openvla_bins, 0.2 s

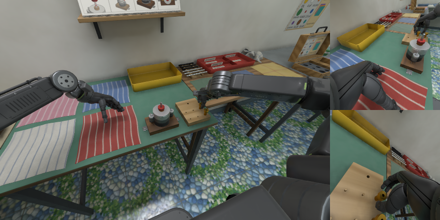R 178 -31 608, 0 71 71, 3 -71 71, 31, tips 13 18 105, 20 61 106, 5 61 105, -9 34 55, -18 33 50. L -213 19 522, 39 87 30, -35 44 -83, 81, tips 13 10 103, 18 -89 104, 3 -90 105, -11 -90 102, -24 -88 86. Base. Head -20 45. Camera 468, 0 -71 -71

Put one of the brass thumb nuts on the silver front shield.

128 128 128 128 128 128 76 128 131 128 128 123 128 128 125 128 128 128 128 128 128 128 128 128 128 128 128 128 255 128 128 128 128 128 128 128 128 128 128 128 128 128 128 128 128 128 128 128 128
